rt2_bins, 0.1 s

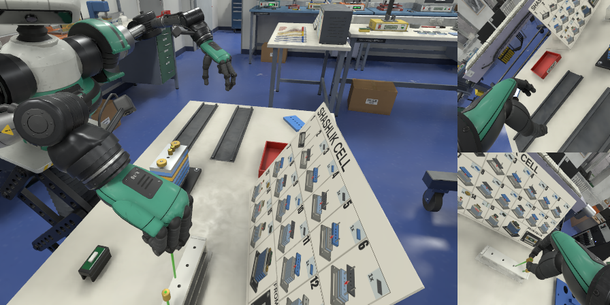R 602 -300 170, 0 0 -100, 99 13 0, 1, tips 15 34 124, 17 56 126, 7 45 65, -10 42 58, -21 40 52. L 414 322 183, 1 -1 -100, -98 20 -1, 77, tips 15 -1 124, 24 -93 126, 6 -93 125, -10 -40 66, -21 -39 60. Base. Camera 777 -516 496, -30 78 -54, 93 36 0

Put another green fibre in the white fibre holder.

0 128 128 128 128 128 128 255 128 128 128 128 128 128 128 128 128 128 128 128 128 128 129 128 128 128 128 128 128 50 128 128 128 128 128 128 128 128 128 128 128 128 128 128 128 128 128 128
